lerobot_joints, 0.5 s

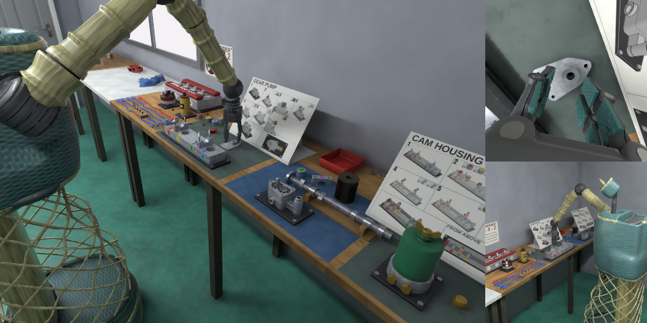R joints 129 -3 5 95 -4 -34 142, 797 -150 49, 1 0 -100, 73 -69 0, 44. Torso joints 654. Base. Camera 69 -1184 641, 53 69 -49, 80 -60 2
{"j1.pos": 129.4, "j2.pos": -2.7, "j3.pos": 5.2, "j4.pos": 94.6, "j5.pos": -3.9, "j6.pos": -34.5, "j7.pos": 141.9, "grip.pos": 39, "t1.pos": 654.4, "forward.pos": 0.0, "left.pos": 0.0, "turn_left.pos": 0.0}

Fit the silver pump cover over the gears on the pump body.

{"j1.pos": 128.7, "j2.pos": -2.6, "j3.pos": 5.1, "j4.pos": 94.2, "j5.pos": -3.9, "j6.pos": -34.2, "j7.pos": 141.7, "grip.pos": 37, "t1.pos": 654.3, "forward.pos": 0.0, "left.pos": 0.0, "turn_left.pos": 0.0}
